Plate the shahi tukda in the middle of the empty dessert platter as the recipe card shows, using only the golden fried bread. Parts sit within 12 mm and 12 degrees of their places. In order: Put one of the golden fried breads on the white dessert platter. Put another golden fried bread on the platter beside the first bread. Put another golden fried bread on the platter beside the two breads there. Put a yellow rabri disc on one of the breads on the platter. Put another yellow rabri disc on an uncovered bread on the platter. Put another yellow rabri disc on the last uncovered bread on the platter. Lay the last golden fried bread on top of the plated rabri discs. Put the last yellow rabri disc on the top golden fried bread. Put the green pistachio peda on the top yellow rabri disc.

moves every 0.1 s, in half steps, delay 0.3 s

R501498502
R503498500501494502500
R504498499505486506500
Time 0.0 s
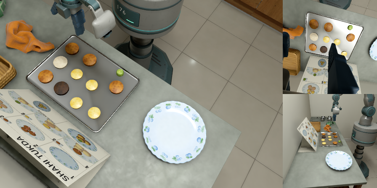C566 R461670381500600500577500437090e500543441

R506500498508478509500
R509502496510472513500
R509504496512468514500
R511504495513466513500
R511504494512464514500
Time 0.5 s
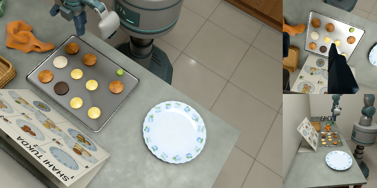C566 R461670380495600503584506446090e501544440

R509504496513464514500
R509504496512464515500
R509506495513466515500
R509506494513466513500
R509506494515466514500
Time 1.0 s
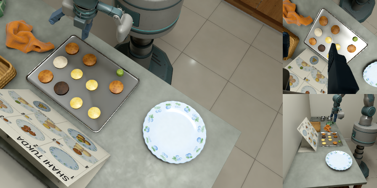C566 R464671378480597511594522475090e504545436

R509506495514464513500
R510508495513464513500
R508508494514466514500
R509508493513466515500
R509508493514466514500
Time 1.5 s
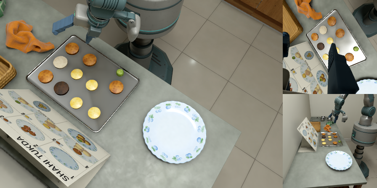C566 R466674376465593514594534509090e507546432

R509510496514466513500
R507510496516466512500
R508510494515464513500
R509510493515464512500
R510510493514466513500
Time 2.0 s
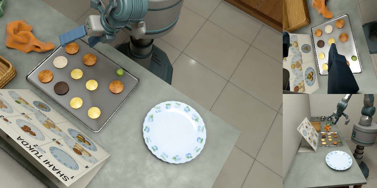C566 R468677374450586512581542541090e511548427

R508512493514466512500
R507512492515466514500
R509512494515464513500
R509514495516466512500
R509514492515466510500
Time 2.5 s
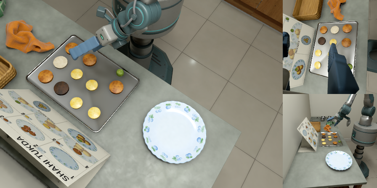C566 R470680372438578505559542569090e515550421

R508514492514466511500
R509516492515464511500
R510516493516464511500
R512516492515464512500
R511518491515464510500
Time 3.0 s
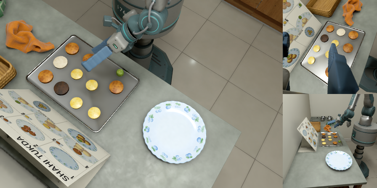C566 R473684369430571495529536588090e518553416

R512518492515464509500
R510520492516464509492
R511520493515464509500
R511522492514464508488
R511522491515464509500
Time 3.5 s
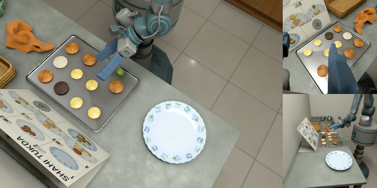C566 R475689366427566481496524597090e521557411

R512524490514464508494
R513526491513464506500
R514526493513464505500
R513528493515464505500
R514532493516462504500
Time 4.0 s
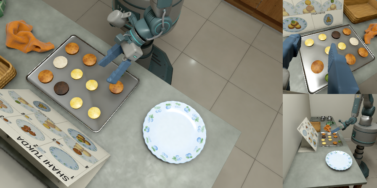C566 R479696364431564466464510593070e522561405

R513536493514462503500
R513540492512462501497
R511544493513464500500
R510548496513464499500
R509548498512470498500
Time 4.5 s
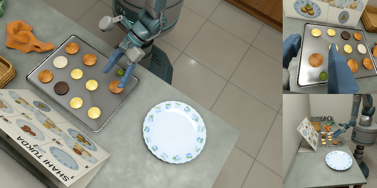C566 R482704361442567454435496576070e520566399

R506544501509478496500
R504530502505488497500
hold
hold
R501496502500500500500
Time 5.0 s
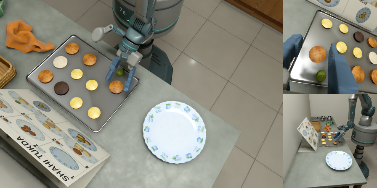C566 R484717360456573447418491556067e513575392

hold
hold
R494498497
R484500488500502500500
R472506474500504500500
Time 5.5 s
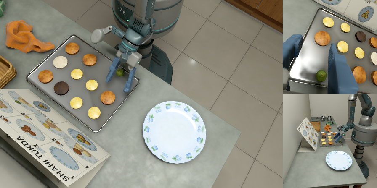C566 R484717360456573447417491556067e512576391

R463512463500506500500
R460512463500506500500
R468510470500506500500
R481504484
hold
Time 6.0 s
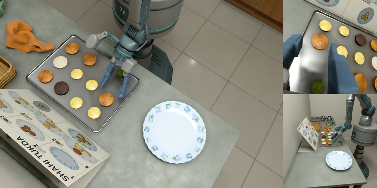C566 R478720353455573449419491558067e508577390

hold
hold
hold
hold
hold
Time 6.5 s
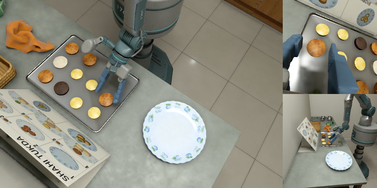C566 R475721350454573450420491560067e506579389

R500496504
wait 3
R495500496
R492504491
R491512489
R493518493
R497522495
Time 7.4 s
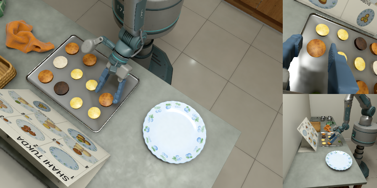C566 R475721349454573450420491560067e506579389

R500522500
R503514501497500499500
R503506501
hold
hold
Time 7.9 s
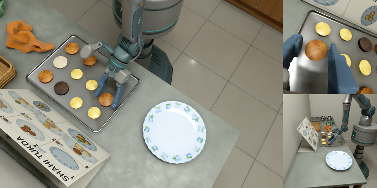C566 R474726348454573450420490560067e504584386

R499498503500500500483
hold
hold
hold
hold
hold
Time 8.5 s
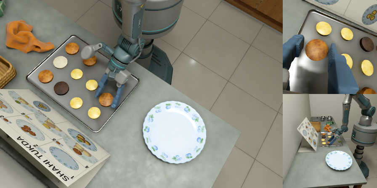C566 R474727347454573449420491560057e504586385

R501496502
R501488502
R499480503
R499466503
R499458503
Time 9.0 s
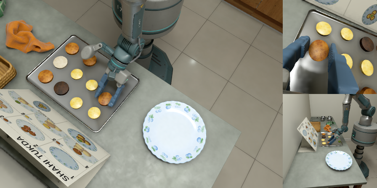C566 R474727347454573449420491560051e504585385

R501468502
R499486503
hold
hold
R513488494500498500500
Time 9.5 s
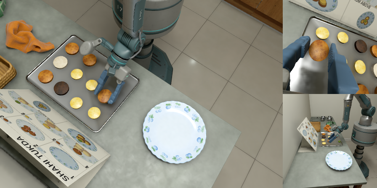C566 R474720347454573449420491560051e505579390

R528478485500494500500
R554470466500488500500
R573472451500482500500
R588476440500480500500
R594480437500478500500
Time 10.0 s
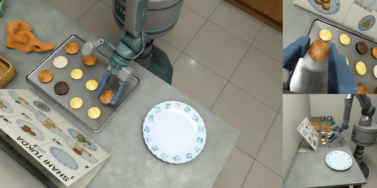C566 R478718345455573448419491558051e507577391

R596484436500478500500
R594488435499480498500
R595492436499480498500
R596494435499480498500
R595496437500482500500
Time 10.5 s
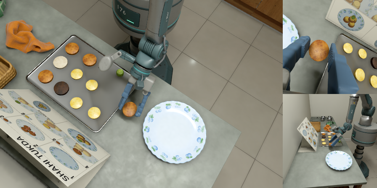C566 R500713329465573441410490542051e521574392

R595500438498484501500
R593510440498484499500
R583518446500486498500
R560524460500488498500
R537526478
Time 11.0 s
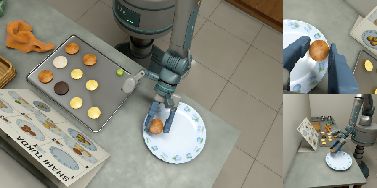C566 R525713312474573437405490528051e533578390

R515516492
hold
R500496502
hold
R499500504
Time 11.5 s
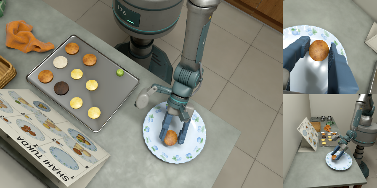C566 R536719304479573435403491522051e540586386

R495506511
R493514519500498500500
R492526517
R495534511
R499528504
R501516504
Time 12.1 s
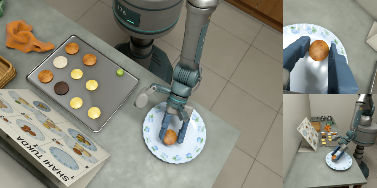C566 R536721306479573435403491521051e540587386

R501504504
R500500502500500500514
hold
hold
R499498504
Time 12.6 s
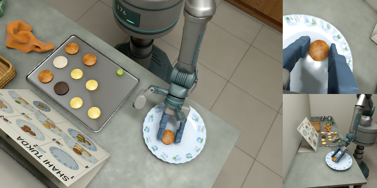C566 R535727307480573435403491521051e540591383

hold
hold
hold
R498482502
R493466505498502500500
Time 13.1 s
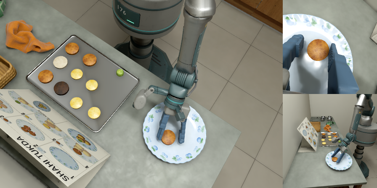C566 R535727307480573435403491521065e540591383

R481458521498504500500
R465464539500508500503
R444472561500512500500
R429478576500518500500
R420484586500520500500
R419486588500522502500
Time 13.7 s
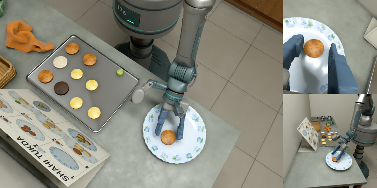C566 R532721310478573435403491524065e538585386

R418490590501524502500
R418490589501526502500
R417492590502528499500
R417492591502530499500
R416494591500532500500
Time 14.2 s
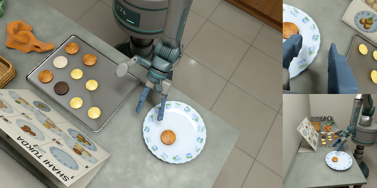C566 R512717331467573440409491540068e530577390

R417494591501532502500
R416494590501534502500
R416496590501534502500
R418498590500536500500
R418498591500538500500
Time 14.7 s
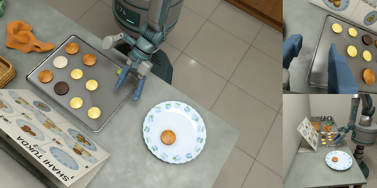C566 R491715353453574451422492562068e521574393

R417496592501540501500
R418498593501540501500
R419500591502540501500
R418502592502540501500
R419502592500540500500
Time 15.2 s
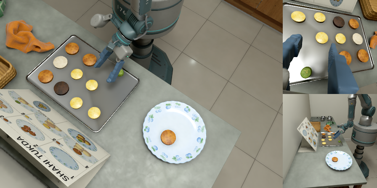C566 R470715376441574468445492583068e508573394

R421506592500540500500
R424512590500540500500
R429518582502536501500
R445522563501528502500
R466524540500518502500
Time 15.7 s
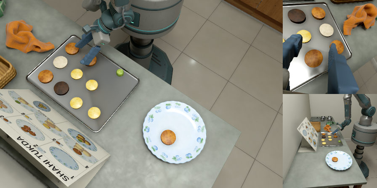C566 R450716398434574490476492597068e490574398

R485516520
hold
hold
hold
hold
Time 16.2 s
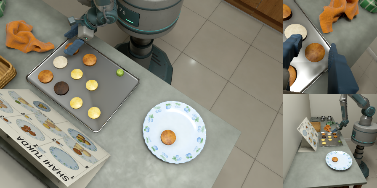C566 R438721412433574504497491600068e475580400

R502498500
R502498498
hold
hold
hold
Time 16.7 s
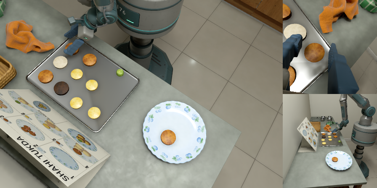C566 R438721412433574504497491600068e475580400

R504508500
R508518499500502500500
R506524499
R502522498
R502516500
R502508498
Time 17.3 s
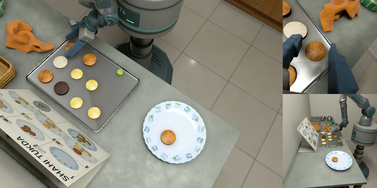C566 R439724411433574505498491600068e476582398

hold
hold
hold
R500498502500500500482
hold
hold
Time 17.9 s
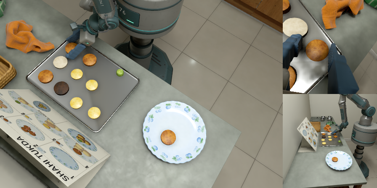C566 R439727411433574505498491600068e475586396

hold
R502494502
R502486502
R502474502
R500460502
